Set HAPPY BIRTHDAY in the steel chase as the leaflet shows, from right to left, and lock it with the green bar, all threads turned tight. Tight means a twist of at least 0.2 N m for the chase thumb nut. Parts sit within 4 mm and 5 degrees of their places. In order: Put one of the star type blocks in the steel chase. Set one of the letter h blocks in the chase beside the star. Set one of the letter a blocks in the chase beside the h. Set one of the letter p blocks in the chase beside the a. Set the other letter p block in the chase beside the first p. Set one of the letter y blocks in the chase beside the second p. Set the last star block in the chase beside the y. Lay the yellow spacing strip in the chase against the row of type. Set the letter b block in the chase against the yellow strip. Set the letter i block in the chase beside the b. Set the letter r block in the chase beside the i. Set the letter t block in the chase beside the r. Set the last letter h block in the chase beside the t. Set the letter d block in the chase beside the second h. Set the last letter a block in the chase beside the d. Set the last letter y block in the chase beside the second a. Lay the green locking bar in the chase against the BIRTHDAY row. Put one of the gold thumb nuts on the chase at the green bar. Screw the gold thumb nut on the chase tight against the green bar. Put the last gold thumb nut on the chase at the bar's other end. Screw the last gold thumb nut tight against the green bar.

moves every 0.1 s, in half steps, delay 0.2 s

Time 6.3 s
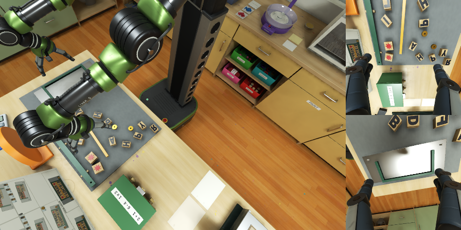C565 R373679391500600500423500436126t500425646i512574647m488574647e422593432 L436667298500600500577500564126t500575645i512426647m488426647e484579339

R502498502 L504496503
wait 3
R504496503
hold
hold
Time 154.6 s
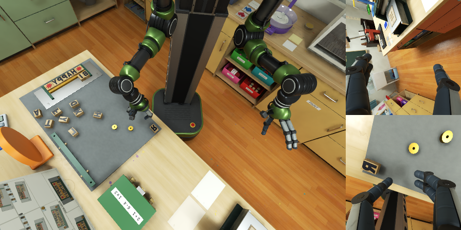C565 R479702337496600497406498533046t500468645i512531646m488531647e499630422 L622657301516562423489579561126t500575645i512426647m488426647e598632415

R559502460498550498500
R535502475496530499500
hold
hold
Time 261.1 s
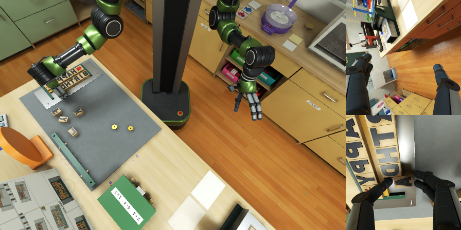C565 R366711372499600501570501429045t500468645i512531647m488530647e442628413 L593657329516562423489579561126t500575645i512426647m488426647e570632443

R498490502528498527500
R491492509521498522500
R486494516514500514500
R484496518507500507500
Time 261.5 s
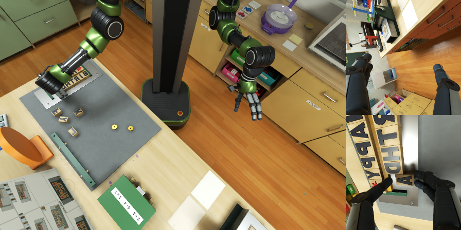C565 R366710372485598515569521431046t500468645i512531647m488531647e443628410 L593657329516562423489579561126t500575645i512426647m488426647e570632443

R486498518
R490498513
R493498509
hold
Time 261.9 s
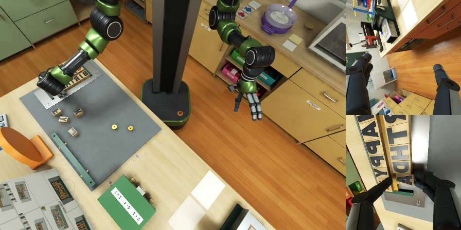C565 R363709375479596520568529433046t500468645i512531647m488531647e442628409 L593657329516562423489579561126t500575645i512426647m488426647e570632443

hold
hold
R506496497
R509490495
R511478493
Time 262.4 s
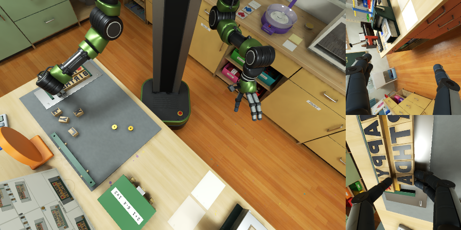C565 R362709376479596520568529433046t500468645i512531647m488531647e442628409 L593657329516562423489579561126t500575645i512426647m488426647e570632443

R509466493500502500500
R509462491498512498500
R508466485496526497500
R509476475489544493500
